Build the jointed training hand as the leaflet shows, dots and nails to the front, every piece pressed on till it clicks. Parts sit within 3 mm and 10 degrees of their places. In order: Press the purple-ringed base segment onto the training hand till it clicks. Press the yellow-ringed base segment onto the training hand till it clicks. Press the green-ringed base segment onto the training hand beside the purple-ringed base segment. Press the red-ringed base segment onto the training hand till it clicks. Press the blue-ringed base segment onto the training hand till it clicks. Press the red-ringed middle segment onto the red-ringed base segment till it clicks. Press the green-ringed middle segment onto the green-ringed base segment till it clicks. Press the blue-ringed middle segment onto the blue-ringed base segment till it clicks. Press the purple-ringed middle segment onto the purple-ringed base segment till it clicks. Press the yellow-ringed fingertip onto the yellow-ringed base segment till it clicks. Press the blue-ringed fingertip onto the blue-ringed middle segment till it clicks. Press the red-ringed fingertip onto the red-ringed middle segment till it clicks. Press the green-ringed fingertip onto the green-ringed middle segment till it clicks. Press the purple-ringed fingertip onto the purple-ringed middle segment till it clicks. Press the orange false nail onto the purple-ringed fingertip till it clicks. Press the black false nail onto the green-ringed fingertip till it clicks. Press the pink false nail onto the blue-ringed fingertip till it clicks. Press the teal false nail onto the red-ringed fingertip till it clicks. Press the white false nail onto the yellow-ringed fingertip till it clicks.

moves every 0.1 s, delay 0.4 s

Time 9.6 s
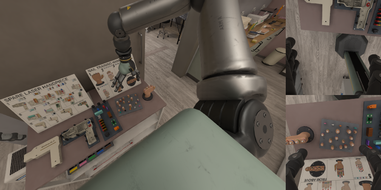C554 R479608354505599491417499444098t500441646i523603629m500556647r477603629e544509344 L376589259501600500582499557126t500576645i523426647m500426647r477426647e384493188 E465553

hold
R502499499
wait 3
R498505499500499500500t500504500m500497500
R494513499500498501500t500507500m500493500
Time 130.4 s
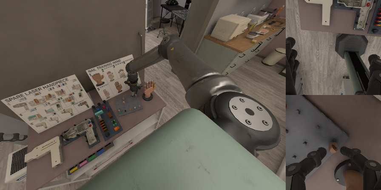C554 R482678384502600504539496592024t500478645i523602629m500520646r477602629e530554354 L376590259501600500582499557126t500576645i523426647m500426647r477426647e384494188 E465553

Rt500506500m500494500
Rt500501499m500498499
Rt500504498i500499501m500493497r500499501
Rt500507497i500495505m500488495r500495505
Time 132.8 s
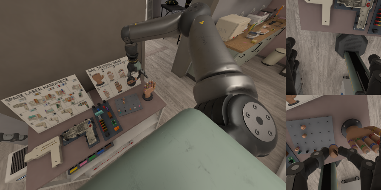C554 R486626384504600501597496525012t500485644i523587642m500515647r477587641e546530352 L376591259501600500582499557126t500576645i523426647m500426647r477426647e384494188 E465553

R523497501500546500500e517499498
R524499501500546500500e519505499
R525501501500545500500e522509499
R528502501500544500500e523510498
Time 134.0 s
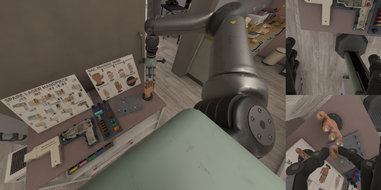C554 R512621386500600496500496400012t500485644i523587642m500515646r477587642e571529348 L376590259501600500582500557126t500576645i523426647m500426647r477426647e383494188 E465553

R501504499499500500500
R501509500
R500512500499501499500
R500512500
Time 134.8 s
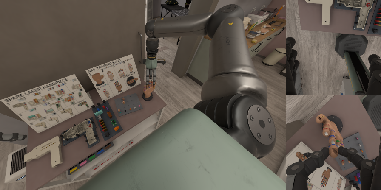C554 R513624386501600494498494400012t500485644i523587642m500515647r477587642e569530349 L376590259501600500582500557126t500576645i523426647m500426647r477426647e384494188 E465553

hold
hold
hold
R501501499t500514495i500502499m500479491r500502499
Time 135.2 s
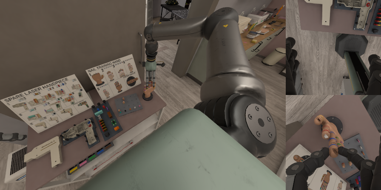C554 R513629386502600493498493400012t500485644i523587642m500515647r477587642e568532350 L376590259501600500582500557126t500576645i523426647m500426647r477426647e384494188 E465553

R501504499t500521490m500469483
R501506499m500468483
R501507499i500501499m500468482r500501499
R501507499
R501507499m500468483
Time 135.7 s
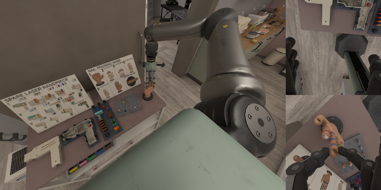C554 R513629387502600493498493400012t500485644i523587641m500515646r477587641e568532350 L376590259501600500582499557126t500576645i523426647m500426647r477426647e384494188 E465553

R501508499
R501509499
R501507499
R501507498
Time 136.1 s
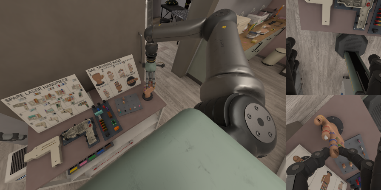C553 R513630387502600494498494400011t500486644i523587641m500515646r477587641e568533351 L376590259501600500582499557126t500576645i523426647m500426647r477426647e384494188 E465553

hold
hold
R501502499t500515493i500503498m500475488r500503498
R501503499t500505498i500501499m500491497r500501499
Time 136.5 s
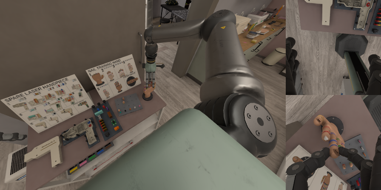C553 R513631387502600494498494400011t500487644i523585643m500515646r477585642e567534351 L376590260501600500582499557126t500576645i523426647m500426647r477426647e383494188 E465553

R501503499t500499500i500501500m500500501r500501500
R501501498m500500501
R501501498t500499500i500502499m500500499r500502499
Rt500499500m500500499
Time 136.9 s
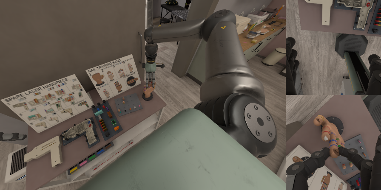C553 R513631387502600493498493400011t500486644i523585643m500515646r477585643e567534351 L376590260501600500582499557126t500576645i523426647m500426647r477426647e383494188 E465553

Rt500497500i500502499m500502499r500502499
Rt500497500i500502499r500502499
Rm500502500
Ri500502499m500501500r500502499
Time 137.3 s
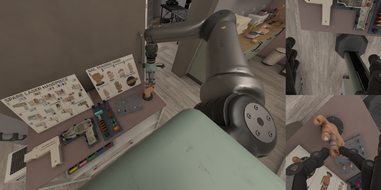C554 R513631387502600493498493400015t500484644i523585642m500517647r477586642e568534350 L376590259501600500582500557126t500576645i523426647m500426647r477426647e384494188 E465553

R500498499t500499500i500507495r500507495
R500491499t500498501i500509493r500509493
R499485499i500507495r500507495
R491483496500499500500i500509493r500509493
R481486494500496500500i500508493r500508493
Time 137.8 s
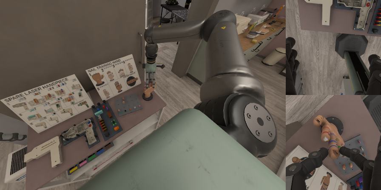C554 R513632386502600493498493400020t500481644i523587641m500519646r477587641e568534350 L376590259501600500582500557126t500576645i523426647m500426647r477426647e384494188 E465553

R469503492501492500500
R461523491501488500500t500499500m500501500r500504497
R458534490500485501500i500502498
R459535491500484501500
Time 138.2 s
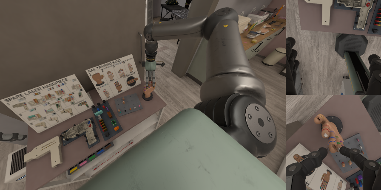C554 R511627386502600493498493400021t500480645i523596635m500519646r477597634e567532350 L376590259501600500582500557126t500576645i523426647m500426647r477426647e383494188 E465553

R460535490501482501500t500499500e455513504
R460535489501481501500
R460534490501481501500
R459535490501482501500e457527498
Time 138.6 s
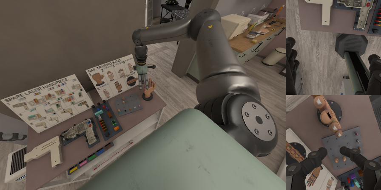C554 R496634383503600494515494401023t500479645i523602630m500519646r477601631e554534353 L376590259501600500582500557126t500576645i523426647m500426647r477426647e384494188 E465553

R460534491501484502500e459532494
R462534491500485502500
R467529492501488501500
R474522493501492501500
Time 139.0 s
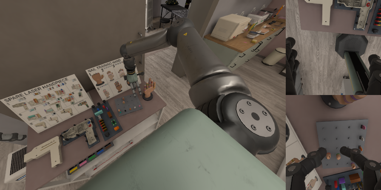C554 R478650379504600495542494410024t500478645i523602629m500520646r477603629e534541354 L376590259500600500582500557126t500576645i523426647m500426647r477426647e384494188 E465553

R481516494501495501500
R489510496
R496504499
hold
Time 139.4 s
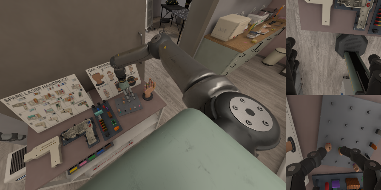C554 R461664375503600496561495421024t500478645i523602629m500520646r477603629e517553351 L376589259501600500582500557126t500576645i523426647m500426647r477426647e384494187 E465553

R502499500500500500500
hold
R501500500
R502506500
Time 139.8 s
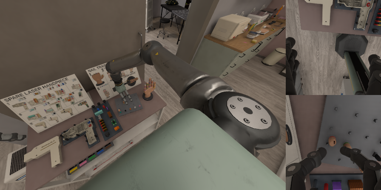C554 R455670374503600497565496424024t500478645i523602629m500520646r477603629e510557348 L376589259501600500582499557126t500576645i523426647m500426647r477426647e384494188 E465553

R502513499
R502516499
R501516500
R501513500
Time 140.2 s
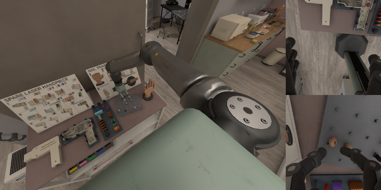C554 R455670374503600497565496424024t500478645i523602629m500520646r477603629e510557348 L376589259501600500582499557126t500576645i523426647m500426647r477426647e384494188 E465553

R502509499e498513496
Re498510498
R502501499
hold
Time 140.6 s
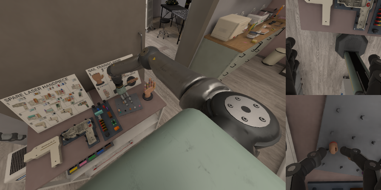C554 R455677374503600497565496424024t500478645i523602629m500520646r477603629e508562347 L376589259501600500582499557126t500576645i523426647m500426647r477426647e384494188 E465553

Rt500502500m500499500
Rt500505500m500496500
hold
Rt500505500m500496500
Rt500505500m500496500
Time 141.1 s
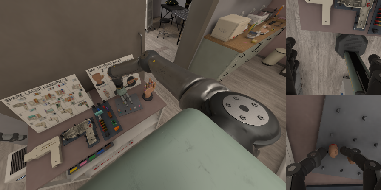C554 R455680374503600497565496424024t500478645i523602629m500520646r477603629e508566346 L376590259501600500582499557126t500576645i523426647m500426647r477426647e384494188 E465553

Rt500502500m500496500
Rt500502499i500500501m500496499r500499501
Rt500505498i500497503m500492497r500495504
R502498499t500508496i500494505m500488494r500494505
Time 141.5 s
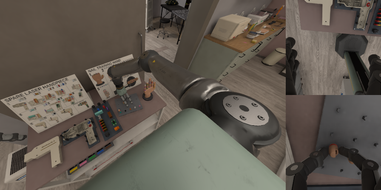C554 R455680374503600497565496424016t500483645i523602629m500516646r477603629e508566346 L376590259501600500582499557126t500576645i523426647m500426647r477426647e384494188 E465553

R501492499i500494505m500488495r500494505
R502483500t500509497i500494505m500488496r500494505
R508471501i500494505m500488496r500494505
R515462503i500493505r500493505
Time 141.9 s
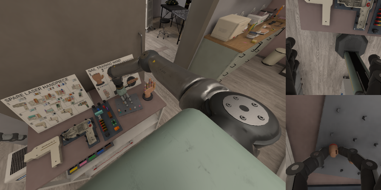C554 R455680374503600497565496424013t500484645i523601630m500515646r477600631e508566346 L376590259501600500582499557126t500576645i523426647m500426647r477426647e384494188 E465553

R525457506i500493505r500493504
R534459507
R539461508499501500500i500495503m500487495r500495503
R541464509i500497502r500493504
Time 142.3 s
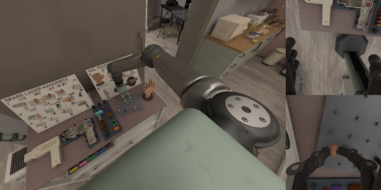C554 R457670375503600497565496424012t500485645i523594637m500515646r477593637e512561348 L376590259501600500582499557126t500576645i523426647m500426647r477426647e384494188 E465553

R542464510
R542464509i500498501
R542464509i500499500
R542464509e534479496
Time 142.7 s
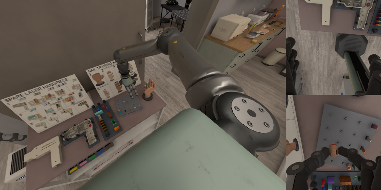C554 R471653378502600497564496423012t500485645i523587641m500515646r477586641e528548354 L376590259501600500582499557126t500576645i523426647m500426647r477426647e384494188 E465553

R542464510t500508497i500498501r500498500e533480494
R541464509i500496502e532482492
R542466509500501499500r500498501
R541469509e528486490
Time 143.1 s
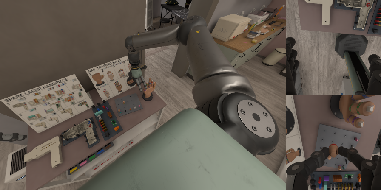C554 R489637382502600497564496423012t500485645i523585642m500515646r477581644e547538354 L376590259501600500582499557126t500576645i523426647m500426647r477426647e384494188 E465553

R537484508i500497501e521490492
R530499507e514496495
R518509504
R506511501i500498501
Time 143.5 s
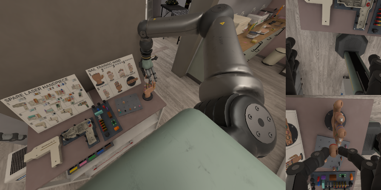C554 R507622387502600497564496423012t500485645i523582644m500515646r477579645e563530350 L376590259501600500582499557126t500576645i523426647m500426647r477426647e384494188 E465553

R501507499
R500502499
hold
R501499498
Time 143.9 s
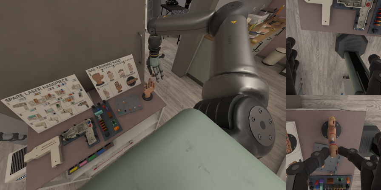C554 R518622390503600497563496423012t500485645i523579645m500515646r477578645e571528348 L376590259501600500582500557126t500576645i523426647m500426647r477426647e383494188 E465553

R501500498
R500504499
R500509499499501499500
R499511499
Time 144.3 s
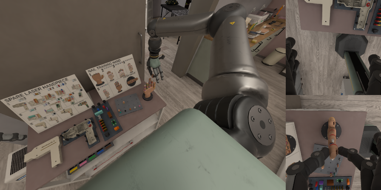C554 R518624390503600497563496423012t500485645i523577645m500515646r477578645e571529348 L376590259501600500582500557126t500576645i523426647m500426647r477426647e384494188 E465553

R499511499499500499500
R500510499
R501508499
R501506499
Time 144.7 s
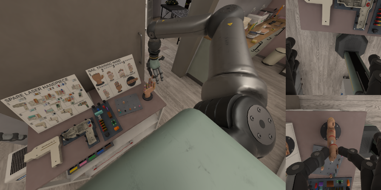C554 R518627390504600496563494422012t500485645i523577645m500515646r477578645e570530349 L376590259501600500582500557126t500576645i523426647m500426647r477426647e383494188 E465553

R501504499
hold
hold
R500501499t500510496i500502499m500484493r500501499
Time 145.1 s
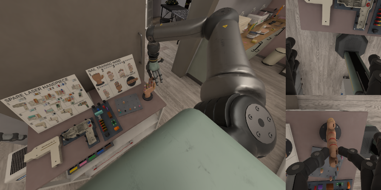C554 R518631390505600495563493423012t500485645i523577645m500515646r477578645e568532350 L376590259501600500582500557126t500576645i523426647m500426647r477426647e384494188 E465553

R501503499t500517493i500503498m500474487r500503498
R501505499t500520490i500502499m500469483r500502499
R501506499t500520490m500469483r500500499
R501507498i500499501r500498501
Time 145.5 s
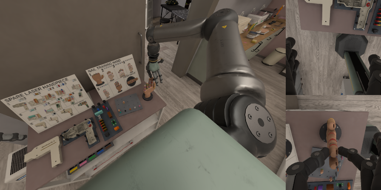C554 R518632390505600495563493423012t500485645i523577645m500515646r477578645e568533350 L376590259501600500582500557126t500576645i523426647m500426647r477426647e384494188 E465553

R501507498
R502508499
R502508499
R502508499
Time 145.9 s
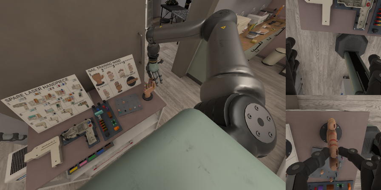C553 R518633390504600496563494423011t500486644i523580644m500514646r477579644e568533350 L376590259501600500582499557126t500576645i523426647m500426647r477426647e384494188 E465553

R502507499
R502507498
R502507499
hold
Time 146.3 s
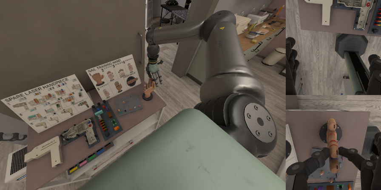C553 R517634390505600495563494423010t500487644i523579645m500515646r477578645e568534351 L376590260501600500582499557126t500576645i523426647m500426647r477426647e384494188 E465553

hold
R501502499t500514494i500499500m500475488
R502503499t500505498i500499500m500491497
R502502499t500500499i500501500m500500501
R502501498t500499500i500501500m500499500
